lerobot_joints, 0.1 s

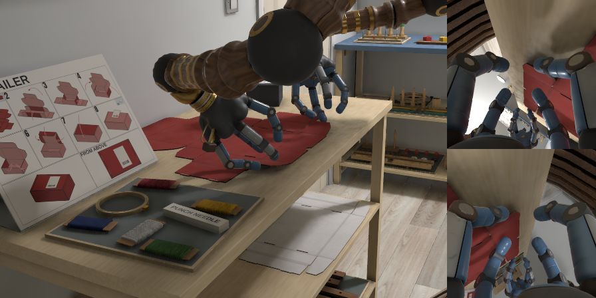R joints 70 44 -103 93 87 -94 -95, 449 -181 55, -49 51 -71, -39 60 70, 60, tips 0 -40 179, 39 0 179, 0 39 179, -39 0 179. L joints 67 48 -104 91 91 -91 -97, 457 186 55, -51 -49 -71, 41 59 -70, 59, tips 0 40 179, 39 0 179, 0 -39 179, -39 0 179. Torso joints 503. Base. Camera -83 1254 485, 49 -81 -33, -86 -51 -5
{"right_j1.pos": 70.0, "right_j2.pos": 44.4, "right_j3.pos": -103.1, "right_j4.pos": 93.5, "right_j5.pos": 87.1, "right_j6.pos": -93.5, "right_j7.pos": -95.3, "right_grip.pos": 31, "right_thumb_x.pos": 0.0, "right_thumb_y.pos": -40.2, "right_thumb_z.pos": 178.8, "right_index_x.pos": 39.3, "right_index_y.pos": 0.0, "right_index_z.pos": 178.9, "right_middle_x.pos": 0.0, "right_middle_y.pos": 39.3, "right_middle_z.pos": 178.9, "right_ring_x.pos": -39.3, "right_ring_y.pos": 0.0, "right_ring_z.pos": 178.9, "left_j1.pos": 66.8, "left_j2.pos": 48.2, "left_j3.pos": -104.4, "left_j4.pos": 91.4, "left_j5.pos": 90.9, "left_j6.pos": -91.1, "left_j7.pos": -97.4, "left_grip.pos": 30, "left_thumb_x.pos": 0.0, "left_thumb_y.pos": 39.5, "left_thumb_z.pos": 178.7, "left_index_x.pos": 39.4, "left_index_y.pos": 0.0, "left_index_z.pos": 178.6, "left_middle_x.pos": 0.0, "left_middle_y.pos": -39.4, "left_middle_z.pos": 178.6, "left_ring_x.pos": -39.3, "left_ring_y.pos": 0.0, "left_ring_z.pos": 178.6, "t1.pos": 503.2, "forward.pos": 0.0, "left.pos": 0.0, "turn_left.pos": 0.0}

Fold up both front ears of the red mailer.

{"right_j1.pos": 69.3, "right_j2.pos": 44.0, "right_j3.pos": -102.9, "right_j4.pos": 93.4, "right_j5.pos": 86.8, "right_j6.pos": -93.2, "right_j7.pos": -94.9, "right_grip.pos": 31, "right_thumb_x.pos": 0.0, "right_thumb_y.pos": -40.2, "right_thumb_z.pos": 178.8, "right_index_x.pos": 39.6, "right_index_y.pos": 0.0, "right_index_z.pos": 179.1, "right_middle_x.pos": 0.0, "right_middle_y.pos": 39.6, "right_middle_z.pos": 179.1, "right_ring_x.pos": -39.6, "right_ring_y.pos": 0.0, "right_ring_z.pos": 179.1, "left_j1.pos": 66.3, "left_j2.pos": 47.7, "left_j3.pos": -104.4, "left_j4.pos": 91.6, "left_j5.pos": 90.5, "left_j6.pos": -90.7, "left_j7.pos": -96.8, "left_grip.pos": 30, "left_thumb_x.pos": 0.0, "left_thumb_y.pos": 39.2, "left_thumb_z.pos": 178.9, "left_index_x.pos": 39.7, "left_index_y.pos": 0.0, "left_index_z.pos": 178.7, "left_middle_x.pos": 0.0, "left_middle_y.pos": -39.6, "left_middle_z.pos": 178.7, "left_ring_x.pos": -39.6, "left_ring_y.pos": 0.0, "left_ring_z.pos": 178.7, "t1.pos": 503.2, "forward.pos": 0.1, "left.pos": 0.0, "turn_left.pos": 0.0}
